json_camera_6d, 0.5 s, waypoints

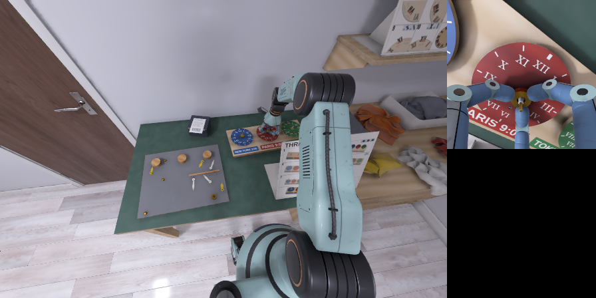R 267 -104 898, -1 57 82, 96 -23 17, 20, tips 0 -18 132, 15 8 133, -15 10 132. Base. Head -7 56. Camera 733, 0 -56 -83
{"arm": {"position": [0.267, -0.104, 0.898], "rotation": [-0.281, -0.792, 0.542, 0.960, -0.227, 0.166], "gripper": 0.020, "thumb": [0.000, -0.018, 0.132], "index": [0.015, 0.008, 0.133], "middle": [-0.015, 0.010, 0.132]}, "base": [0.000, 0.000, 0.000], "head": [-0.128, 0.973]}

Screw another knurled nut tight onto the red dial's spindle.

{"arm": {"position": [0.267, -0.102, 0.898], "rotation": [0.779, -0.518, 0.354, 0.627, 0.648, -0.432], "gripper": 0.005, "thumb": [0.000, -0.014, 0.130], "index": [0.008, 0.005, 0.128], "middle": [-0.008, 0.004, 0.127]}, "base": [0.000, 0.000, 0.000], "head": [-0.128, 0.973]}
